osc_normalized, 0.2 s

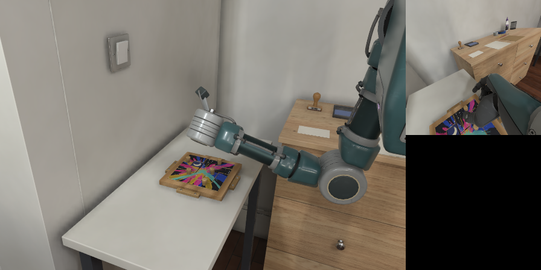R 442 -281 118, 46 -55 -70, -76 -64 1, 33, tips 15 14 124, 15 80 125, 7 44 72, -10 40 64, -22 40 58. Base. Camera 167 529 550, 35 -83 -43, -92 -40 3

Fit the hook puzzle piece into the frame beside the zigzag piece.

[-0.034, 0.062, 0.067, -0.029, -0.037, 0.081, 0.25, 0.000, 0.000, 0.000, 0.000, 0.000, 0.000, 0.000, 0.000, 0.000, 0.000, 0.000, 0.006, 0.006, -0.002, 0.007, 0.000, 0.000, 0.000]
